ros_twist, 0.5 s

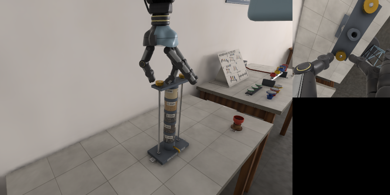R 581 8 381, 0 0 -100, -83 -56 0, 38, tips 0 -32 176, 30 118 163, 0 30 178, -30 124 157. Base. Camera 107 344 568, 79 -46 -42, -51 -86 -2

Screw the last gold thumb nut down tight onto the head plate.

twist: {linear: {x: 0.000, y: -0.001, z: -0.014}, angular: {x: 0.00, y: 0.00, z: 1.15}}
gripper: {position: 0.038}
thumb: {thumb_x: 0.000, thumb_y: 0.000, thumb_z: 0.000}
index: {index_x: 0.000, index_y: 0.000, index_z: 0.000}
middle: {middle_x: 0.000, middle_y: 0.000, middle_z: 0.000}
ring: {ring_x: 0.000, ring_y: 0.000, ring_z: 0.000}
cmd_vel: {linear: {x: 0.000, y: 0.000}, angular: {z: 0.000}}
